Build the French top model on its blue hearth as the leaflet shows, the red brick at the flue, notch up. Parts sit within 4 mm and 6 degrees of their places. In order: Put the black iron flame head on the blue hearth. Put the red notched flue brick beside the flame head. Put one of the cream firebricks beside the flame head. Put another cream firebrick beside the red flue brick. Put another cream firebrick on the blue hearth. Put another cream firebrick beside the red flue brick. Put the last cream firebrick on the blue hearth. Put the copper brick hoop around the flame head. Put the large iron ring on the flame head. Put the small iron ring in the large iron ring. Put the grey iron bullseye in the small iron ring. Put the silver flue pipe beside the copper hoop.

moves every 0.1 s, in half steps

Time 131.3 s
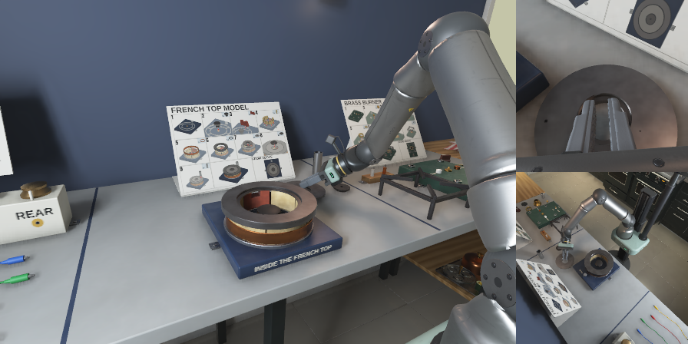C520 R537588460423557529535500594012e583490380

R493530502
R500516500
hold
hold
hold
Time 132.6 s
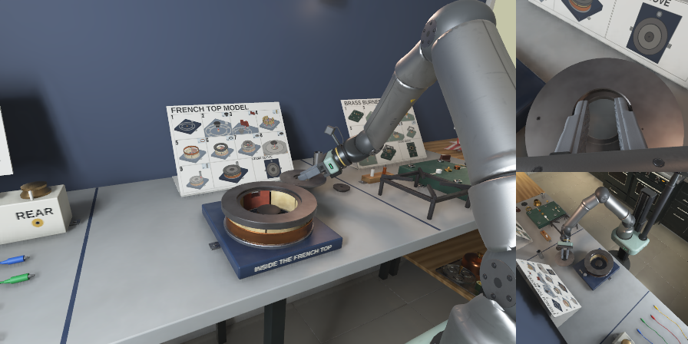C520 R536578460424558529535500594025e581486376

R485402468502496501500
R469422440502492501500
R458450418502490501500
R454474407502488501500
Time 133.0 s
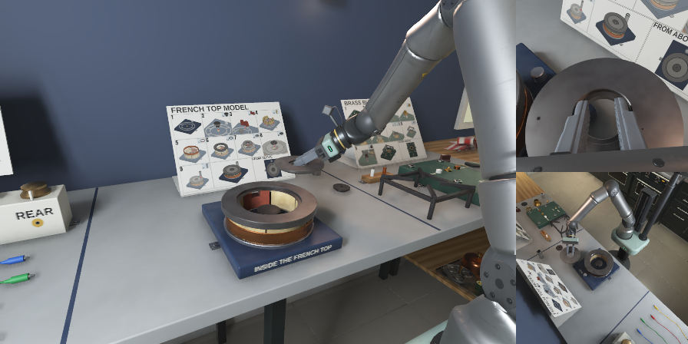C520 R528565445422558524530500595025e579475363

R453486402500486503500
R453488402500488503500
R451490400502488501500
R451490400500488500500
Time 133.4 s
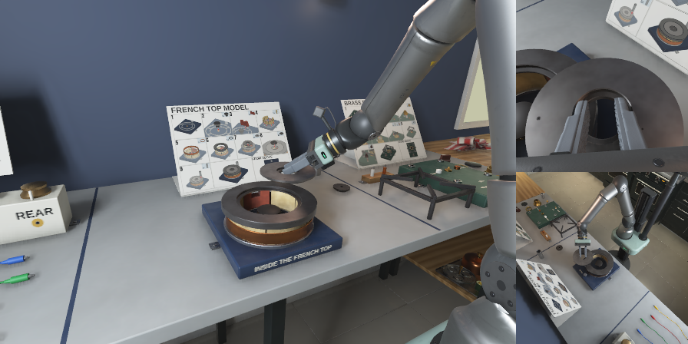C520 R517564423420558517521499598025e577468350

R453492402499486502500
R455492403500488503500
R457494410500488503500
R462500422500490500500
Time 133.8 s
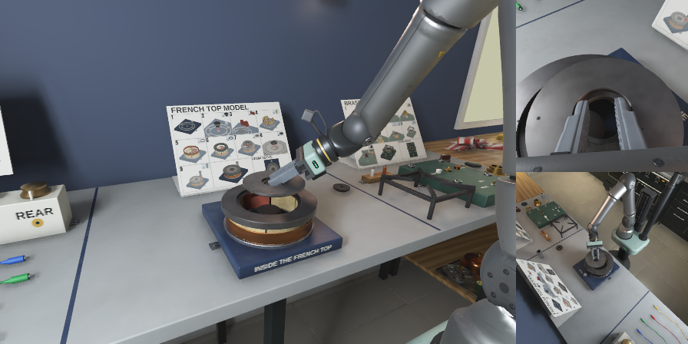C520 R507563403419558510512499599025e574463339

R477514451500494500500
R493522479
R501516496499498502500
hold
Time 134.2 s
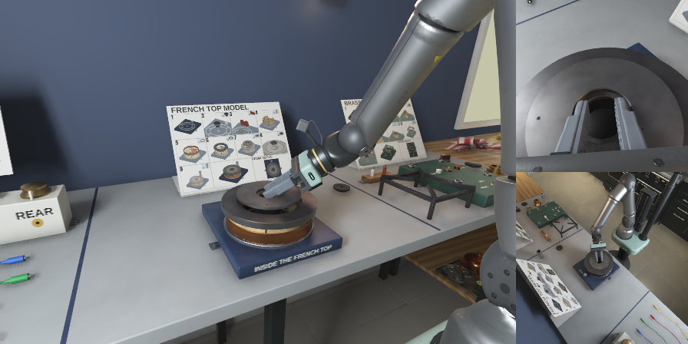C520 R505568398419558509510500599025e573463340

hold
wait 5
R503496500
R503500500
R503504500
